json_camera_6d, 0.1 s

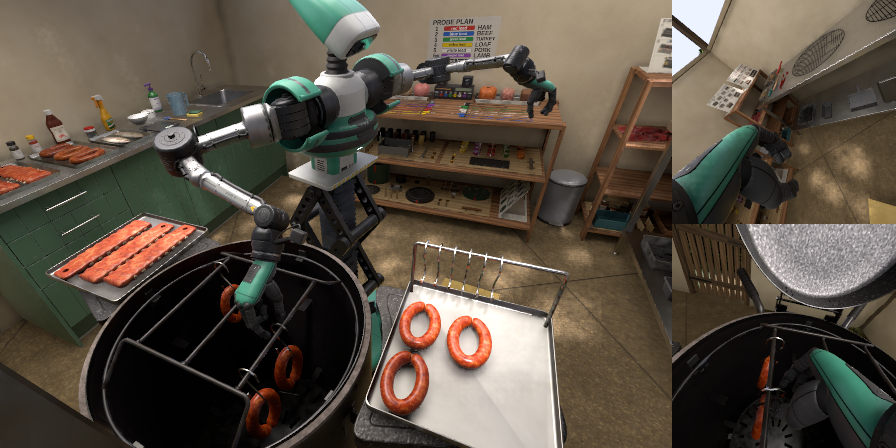R -129 210 681, 32 89 31, -67 45 -59, 10, tips 15 29 125, 15 64 125, 6 44 74, -10 41 66, -22 39 60. L 693 -382 1150, 19 73 66, -97 26 -1, 31, tips 15 -24 125, 24 -70 125, 7 -70 126, -10 -40 66, -22 -39 60. Base. Camera 1566, -6 -83 -56
{"right": {"position": [-0.129, 0.210, 0.681], "rotation": [0.666, 0.020, -0.746, -0.672, 0.450, -0.588], "gripper": 0.010, "thumb": [0.015, 0.029, 0.125], "index": [0.015, 0.064, 0.125], "middle": [0.006, 0.044, 0.074], "ring": [-0.010, 0.041, 0.066], "little": [-0.022, 0.039, 0.060]}, "left": {"position": [0.693, -0.382, 1.150], "rotation": [0.182, 0.637, -0.749, -0.965, 0.260, -0.013], "gripper": 0.031, "thumb": [0.015, -0.024, 0.125], "index": [0.024, -0.070, 0.125], "middle": [0.007, -0.070, 0.126], "ring": [-0.010, -0.040, 0.066], "little": [-0.022, -0.039, 0.060]}, "base": [0.000, 0.000, 0.000]}

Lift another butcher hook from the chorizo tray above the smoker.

{"right": {"position": [-0.129, 0.210, 0.681], "rotation": [0.666, 0.020, -0.746, -0.672, 0.449, -0.589], "gripper": 0.010, "thumb": [0.015, 0.029, 0.125], "index": [0.014, 0.064, 0.125], "middle": [0.006, 0.044, 0.074], "ring": [-0.010, 0.041, 0.065], "little": [-0.021, 0.039, 0.060]}, "left": {"position": [0.693, -0.381, 1.150], "rotation": [0.182, 0.637, -0.749, -0.965, 0.260, -0.013], "gripper": 0.031, "thumb": [0.015, -0.024, 0.125], "index": [0.024, -0.070, 0.125], "middle": [0.007, -0.070, 0.126], "ring": [-0.010, -0.040, 0.066], "little": [-0.021, -0.039, 0.060]}, "base": [0.000, 0.000, 0.000]}
